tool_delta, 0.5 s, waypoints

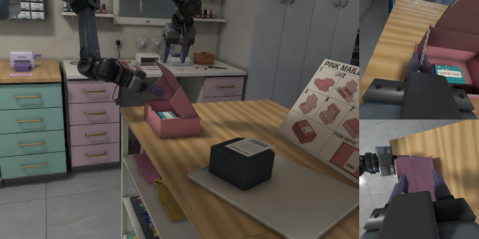R -10 177 1133, -15 87 47, 95 0 31, 53. L -55 318 1193, 88 40 27, 29 1 -96, 6. Base. Camera 1276, 2 33 94, 100 -6 0

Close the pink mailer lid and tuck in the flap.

R487482517502501498500 L500500500500500500498 B500500500
